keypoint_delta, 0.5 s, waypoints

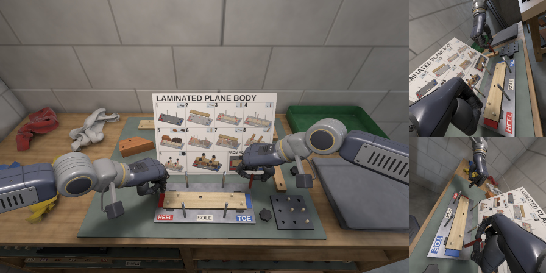R 135 494 308, -3 100 2, -94 -3 34, 0, tips 18 35 106, 21 54 108, 7 45 63, -10 43 56, -22 42 51. L -125 513 281, 16 99 6, -78 16 -60, 0, tips 21 -44 80, 17 -47 124, 6 -43 74, -10 -41 66, -22 -39 60. Base. Head 0 46. Camera 646, 0 72 69, 100 0 0

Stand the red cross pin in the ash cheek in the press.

R373542499494500503494499504t501507497i500493495m500500500r500500500l500500500 L499500500t500499500i500499501m500500501r500500500l500500500 B500500500
